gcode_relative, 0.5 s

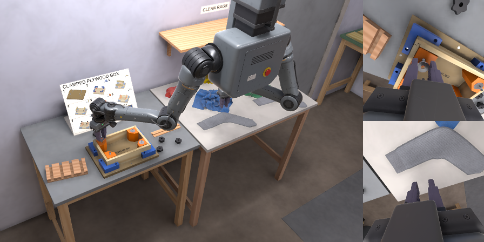R 231 -180 167, 0 0 -100, -23 -97 0, 22. L 396 544 119, 0 0 -100, 25 -97 0, 25. Base. Camera -902 1095 1420, 59 -50 -64, -59 -80 8

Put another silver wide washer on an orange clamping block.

T2 G91 G1 X3.1 Y0.6 Z-8.4 A0.0 B0.0 C0.0 S0.5
